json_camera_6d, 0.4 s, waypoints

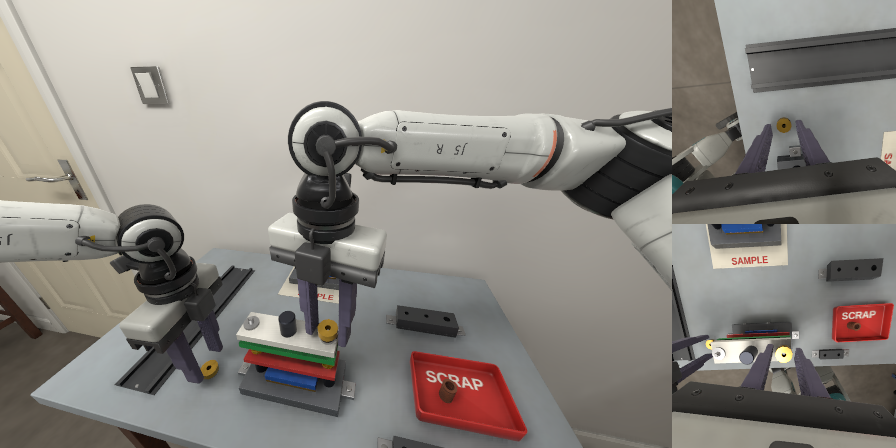R -12 152 325, -1 89 45, 93 17 -33, 40. L -233 241 399, 0 89 45, 15 -45 88, 44. Base. Camera 434, 0 -89 -45
{"right": {"position": [-0.012, 0.152, 0.325], "rotation": [0.373, -0.420, 0.827, 0.928, 0.174, -0.330], "gripper": 0.040}, "left": {"position": [-0.233, 0.241, 0.399], "rotation": [-0.989, -0.064, 0.131, 0.146, -0.450, 0.881], "gripper": 0.044}, "base": [0.000, 0.000, 0.000]}

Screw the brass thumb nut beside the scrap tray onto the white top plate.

{"right": {"position": [-0.012, 0.152, 0.326], "rotation": [-0.328, -0.428, 0.842, 0.945, -0.147, 0.294], "gripper": 0.000}, "left": {"position": [-0.233, 0.242, 0.399], "rotation": [-0.989, -0.065, 0.131, 0.146, -0.449, 0.882], "gripper": 0.044}, "base": [0.000, 0.000, 0.000]}
